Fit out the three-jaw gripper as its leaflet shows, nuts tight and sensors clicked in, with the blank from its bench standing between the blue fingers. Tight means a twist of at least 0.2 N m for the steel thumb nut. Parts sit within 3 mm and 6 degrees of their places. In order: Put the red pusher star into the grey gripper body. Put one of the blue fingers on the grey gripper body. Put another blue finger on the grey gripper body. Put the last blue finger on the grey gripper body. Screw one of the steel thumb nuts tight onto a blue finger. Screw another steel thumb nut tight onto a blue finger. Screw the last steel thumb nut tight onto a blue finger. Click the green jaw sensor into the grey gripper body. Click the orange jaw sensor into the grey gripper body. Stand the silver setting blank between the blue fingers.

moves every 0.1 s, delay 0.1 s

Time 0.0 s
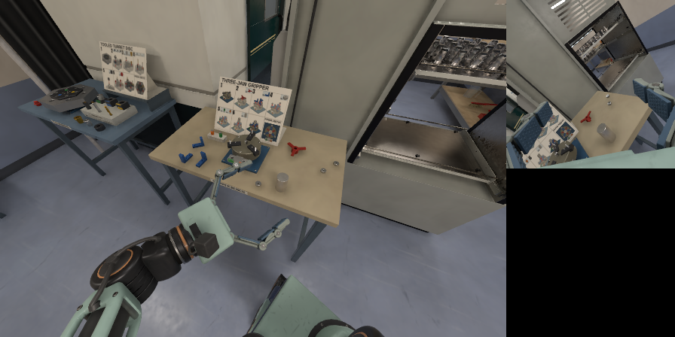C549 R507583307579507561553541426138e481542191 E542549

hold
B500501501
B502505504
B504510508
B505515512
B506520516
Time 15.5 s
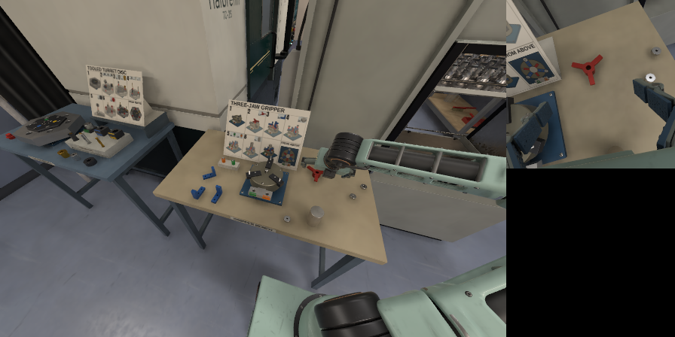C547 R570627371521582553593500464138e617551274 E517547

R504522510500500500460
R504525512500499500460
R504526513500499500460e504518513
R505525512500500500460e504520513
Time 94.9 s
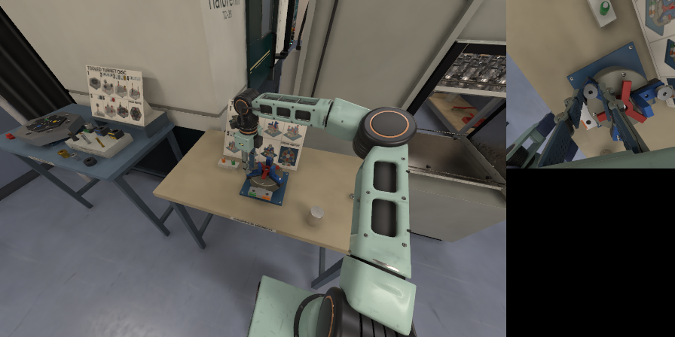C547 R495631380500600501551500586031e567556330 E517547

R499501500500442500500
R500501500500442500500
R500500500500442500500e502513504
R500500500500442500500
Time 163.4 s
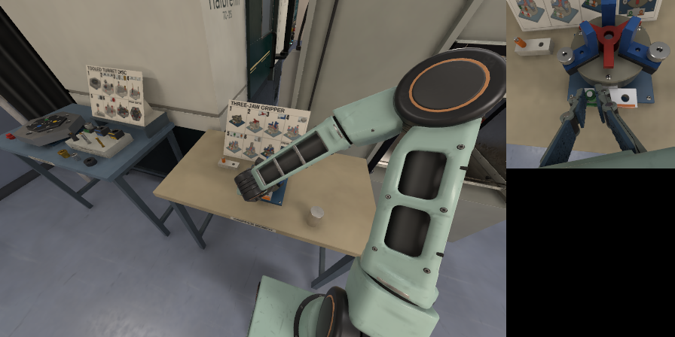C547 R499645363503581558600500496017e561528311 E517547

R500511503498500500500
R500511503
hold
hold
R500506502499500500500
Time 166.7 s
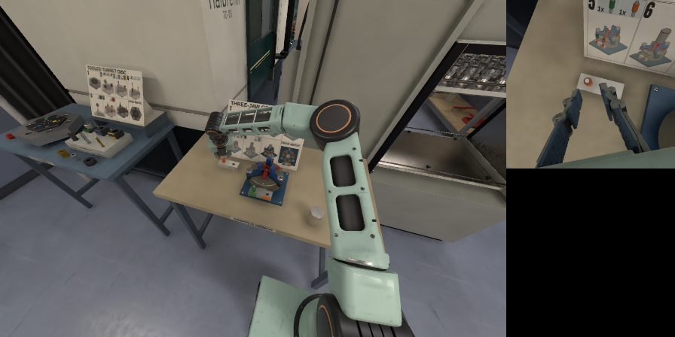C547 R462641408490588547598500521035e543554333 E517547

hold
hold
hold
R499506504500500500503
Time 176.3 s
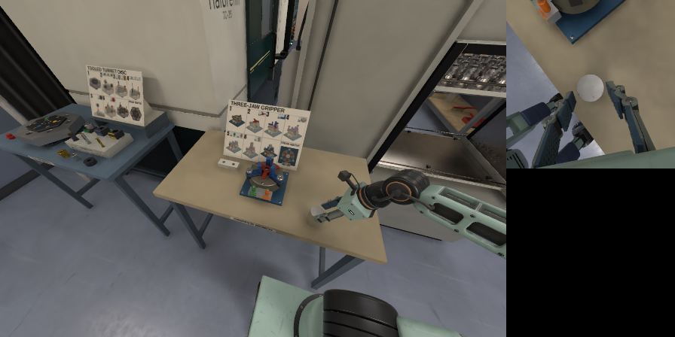C547 R563644334469591528567500574066e624565236 E517547

R495517506e504506512
R497509503501500499500
hold
hold
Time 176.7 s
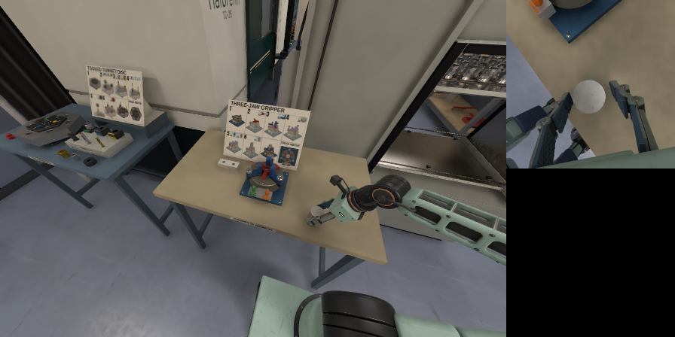C547 R561651336470591528567500574071e626567242 E517547

hold
R500500500500500500460
R500500500500500500460
R500500500500500500460
R500500500500500500460
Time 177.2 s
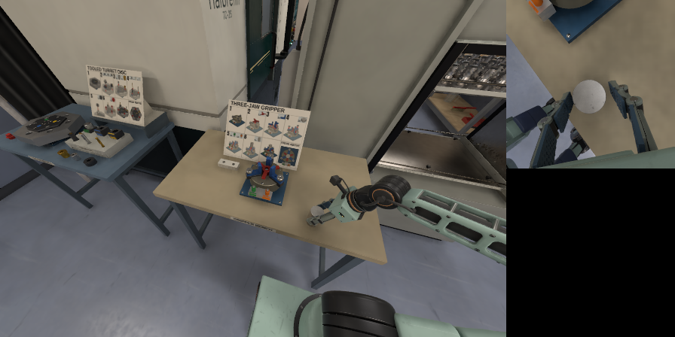C547 R561651336470591528567499574068e626567242 E517547

R500500500500500500460
R500500500500500500490
R500499500500500500490
R500494500500500500490
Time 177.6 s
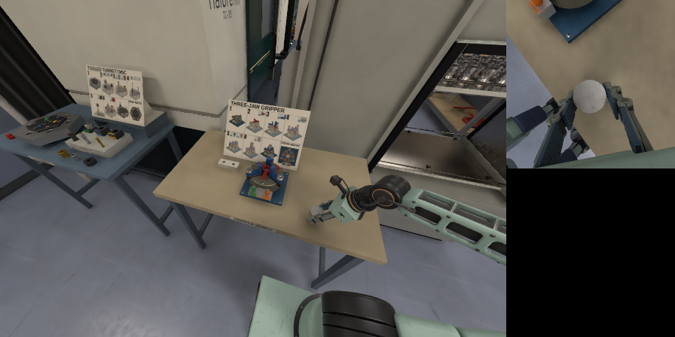C547 R561650336470591528567499574050e626567242 E517547

R499486501
R495474506500501500500
R489464512500503500500
R481459521500505500500
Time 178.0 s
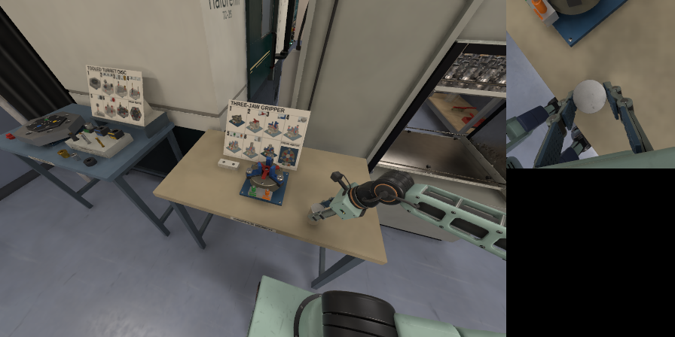C547 R560645337470591528568499573050e625564243 E517547

R474457528500506500500e490473534
R470457532500506500500
R467456534501507501500
R467457535501507501500
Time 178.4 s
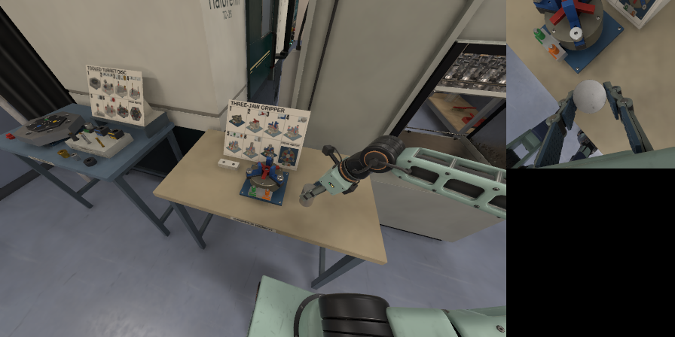C547 R551629346473591530573500568050e620551257 E517547

R467458536501507500500
R465466537501507500500
R462475539501508501500
R461485541501509500500
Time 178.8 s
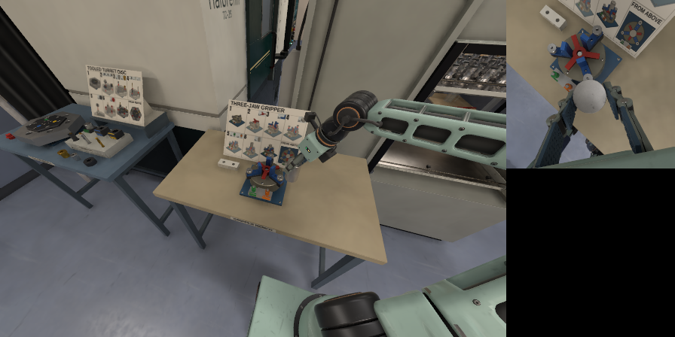C547 R534609364476592533581500559050e608538274 E517547

R461495542502509500500
R468504534502507500500
R478509525501505501500
R490510513501503501500
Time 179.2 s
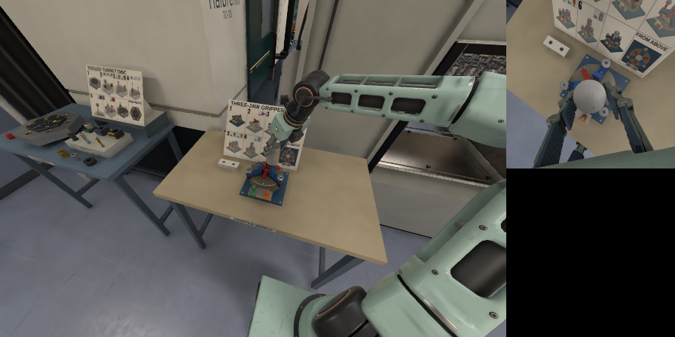C547 R517607381481592535587500549050e591531293 E517547

R497509505
R501506500
hold
hold
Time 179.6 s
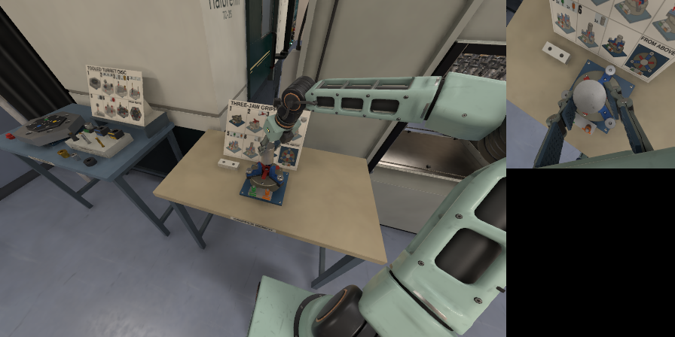C547 R514611385481591537589500546050e588532297 E517547

hold
R501500499
R501503499
R501507499e502504503
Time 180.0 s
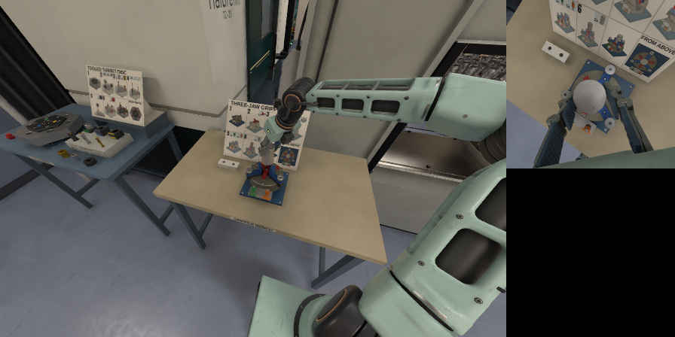C547 R514611384481591537589500546050e588532297 E517547

R500510500
R500513500
R500514499
R500514499
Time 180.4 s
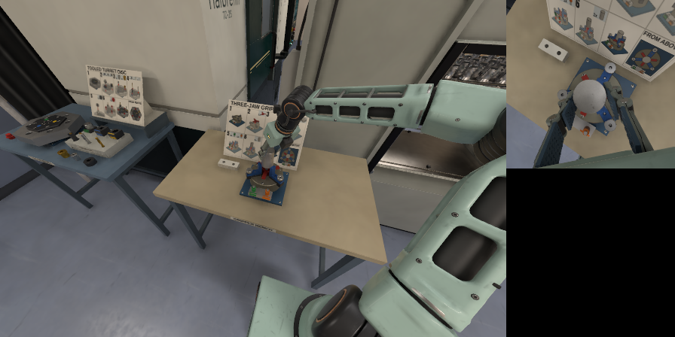C547 R514617385481591537589500546050e589533299 E517547

R501513499
R500510500
R500506499
R500502499
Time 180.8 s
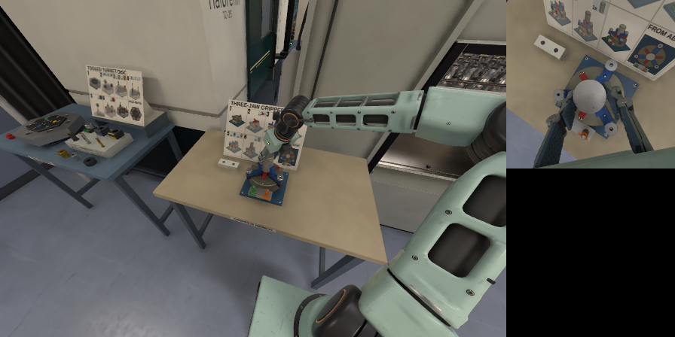C547 R514623385481591537589500546050e589535300 E517547

hold
hold
R500502500500500500530
hold
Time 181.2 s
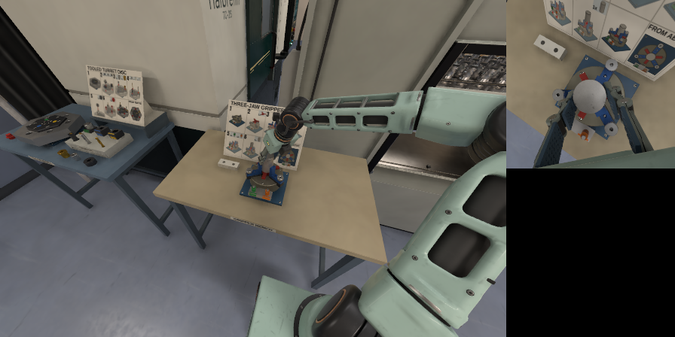C547 R514623385481591537589500546050e589535300 E517547

hold
hold
hold
hold
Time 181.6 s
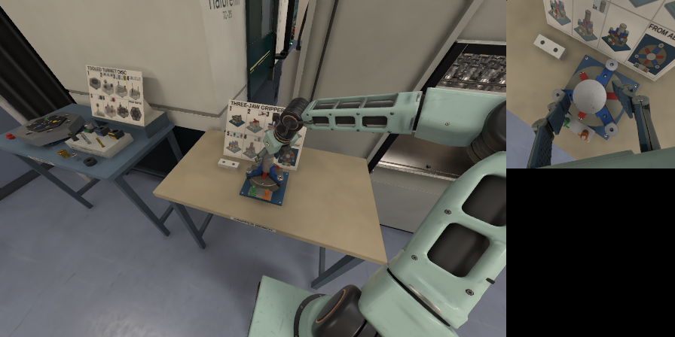C547 R514623385481591537589500546080e589535300 E517547

R501497499
R501491498
R502483495
R504474492
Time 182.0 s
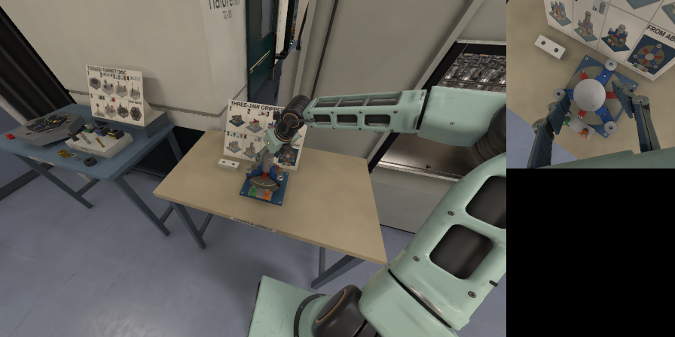C547 R515620384481591537589500546080e589534299 E517547

R507468488
R509466483
R512466477e511492472
R514467472e514495468
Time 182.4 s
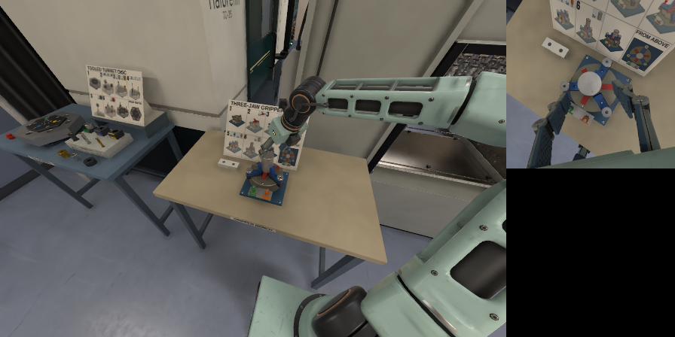C547 R518606377481591538589499546080e591530290 E517547

R514473473
R510482480
R505490488
R502496496
